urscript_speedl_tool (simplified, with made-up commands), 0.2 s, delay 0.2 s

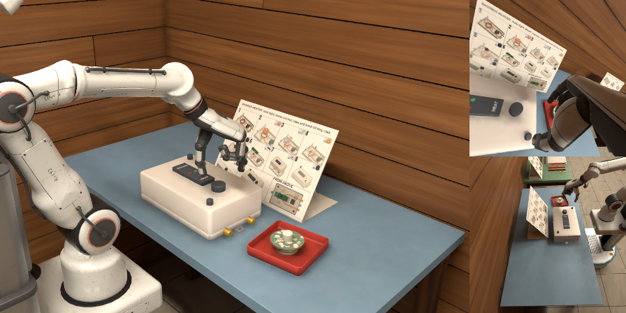R -25 582 1224, -1 100 0, 95 1 31, 60, tips 22 11 177, 21 122 178, 9 62 105, -14 57 94, -30 55 85. Base. Camera 787, 1 41 91, 100 -2 0

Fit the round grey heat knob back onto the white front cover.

halt
